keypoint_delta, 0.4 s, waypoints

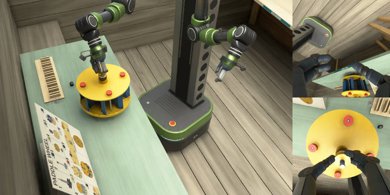R -223 995 1151, 0 100 -1, -60 1 80, 27, tips 0 -22 143, 12 16 145, -12 27 146. L 333 1029 1147, -32 94 12, -34 0 -94, 45, tips 0 32 129, 12 -30 130, -12 -31 131. Base. Camera 1230, 0 71 70, 100 1 0

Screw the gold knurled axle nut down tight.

R507500504496500504504500499t500501500i500500500m500500500 L502499502498501495501501503t500501500i500500500m500500500
